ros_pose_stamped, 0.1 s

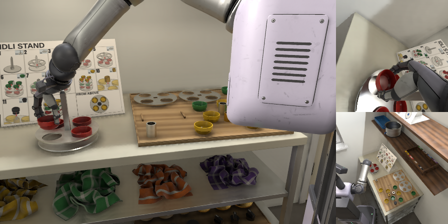R 628 -121 91, 0 -1 -100, 97 -23 0, 54, tips 13 6 105, 20 72 105, 5 73 106, -8 35 49. Base. Camera 91 471 384, 28 -89 -35, -95 -30 0
pose: {position: {x: 0.6275, y: -0.1212, z: 0.0910}, orientation: {x: 0.785, y: 0.619, z: -0.004, w: 0.001}}
gripper: {position: 0.0540}
thumb: {thumb_x: 0.0125, thumb_y: 0.0060, thumb_z: 0.1046}
index: {index_x: 0.0196, index_y: 0.0722, index_z: 0.1053}
middle: {middle_x: 0.0052, middle_y: 0.0730, middle_z: 0.1056}
ring: {ring_x: -0.0083, ring_y: 0.0351, ring_z: 0.0488}
base: {forward: 0.0000, left: 0.0000, turn_left: 0.000}

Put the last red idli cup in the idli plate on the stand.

pose: {position: {x: 0.6277, y: -0.1224, z: 0.0809}, orientation: {x: 0.785, y: 0.619, z: -0.001, w: 0.001}}
gripper: {position: 0.0389}
thumb: {thumb_x: 0.0135, thumb_y: 0.0136, thumb_z: 0.1046}
index: {index_x: 0.0191, index_y: 0.0680, index_z: 0.1054}
middle: {middle_x: 0.0053, middle_y: 0.0716, middle_z: 0.1054}
ring: {ring_x: -0.0083, ring_y: 0.0351, ring_z: 0.0487}
base: {forward: 0.0000, left: 0.0001, turn_left: 0.000}
